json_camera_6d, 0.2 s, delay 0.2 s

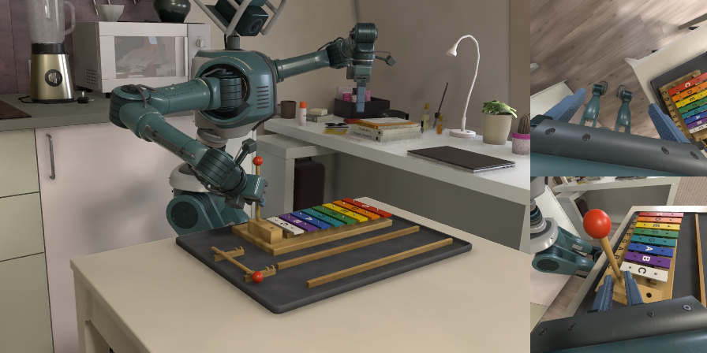R -22 55 1275, 35 35 87, 90 11 -41, 20. L 285 -214 1677, -2 97 26, -14 25 -96, 110. Base. Camera 1334, 2 -97 -26
{"right": {"position": [-0.022, 0.055, 1.275], "rotation": [0.237, -0.931, 0.279, 0.905, 0.107, -0.412], "gripper": 0.020}, "left": {"position": [0.285, -0.214, 1.677], "rotation": [0.990, 0.057, -0.132, -0.142, 0.253, -0.957], "gripper": 0.110}, "base": [0.000, 0.000, 0.000]}

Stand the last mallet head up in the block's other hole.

{"right": {"position": [-0.034, 0.054, 1.231], "rotation": [0.360, -0.872, 0.331, 0.834, 0.141, -0.534], "gripper": 0.020}, "left": {"position": [0.284, -0.214, 1.677], "rotation": [0.990, 0.057, -0.132, -0.142, 0.253, -0.957], "gripper": 0.110}, "base": [0.000, 0.000, 0.000]}
